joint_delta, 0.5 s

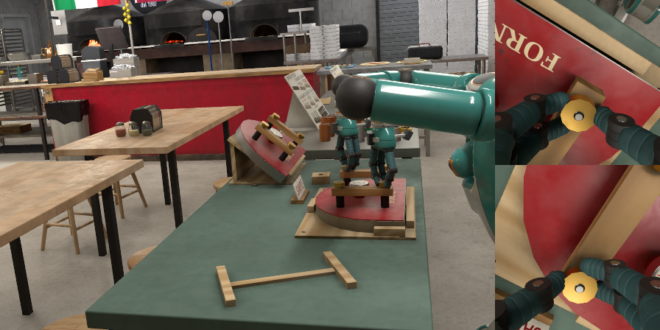R joints 95 73 -61 112 -85 94 117, 466 -223 106, 0 0 -100, -56 83 0, 15, tips 0 -17 145, 12 10 145, -12 19 147. L joints 119 36 -78 114 -80 84 -140, 353 -33 106, 1 1 -100, -46 89 0, 17, tips 0 21 144, 12 -15 147, -12 -13 146. Torso joints 421. Base. Camera 285 1494 522, 27 -94 -22, -96 -26 -8

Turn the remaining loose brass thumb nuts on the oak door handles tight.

R503494500495496498502486t500529485i500484492m500471487 L487499517506494511312485t500473487i500526487m500520491 B500500500
